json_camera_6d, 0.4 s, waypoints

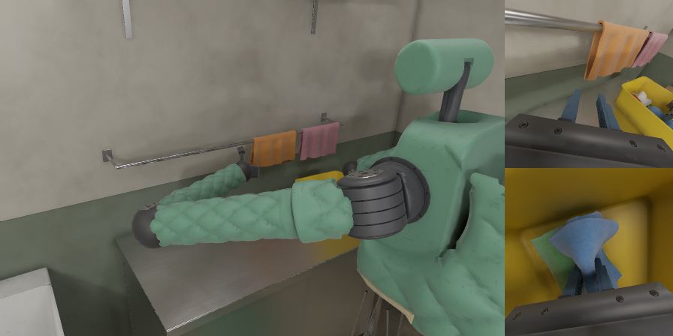R 449 201 1806, -3 92 40, -88 17 -45, 22. L -14 6 1624, 14 -5 99, 99 9 -13, 30. Base. Camera 948, 3 -92 -40
{"right": {"position": [0.449, 0.201, 1.806], "rotation": [0.479, 0.360, -0.800, -0.877, 0.169, -0.449], "gripper": 0.022}, "left": {"position": [-0.014, 0.006, 1.624], "rotation": [0.084, -0.995, -0.060, 0.987, 0.091, -0.132], "gripper": 0.030}, "base": [0.000, 0.000, 0.000]}

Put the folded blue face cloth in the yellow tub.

{"right": {"position": [0.451, 0.202, 1.808], "rotation": [0.475, 0.361, -0.802, -0.879, 0.168, -0.445], "gripper": 0.018}, "left": {"position": [-0.015, 0.006, 1.624], "rotation": [0.084, -0.995, -0.060, 0.987, 0.091, -0.133], "gripper": 0.030}, "base": [0.000, 0.000, 0.000]}
